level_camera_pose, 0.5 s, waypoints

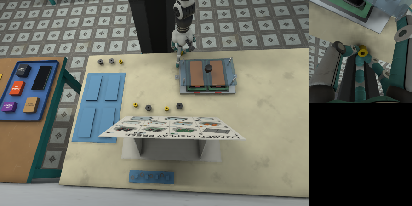R 75 722 613, 0 100 0, -84 0 54, 8, tips 0 -18 146, 95 -31 142, 7 10 147, -5 4 144, -94 -30 143. Base. Camera 739, -9 92 39, 100 10 0
R519681403500600500416500554008t500500500i500500500m500500500r500500500l500500500 B500500500

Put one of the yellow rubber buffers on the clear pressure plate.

R519671402500600500416500554000t500505498i496501502m495493496r503499499l504501502
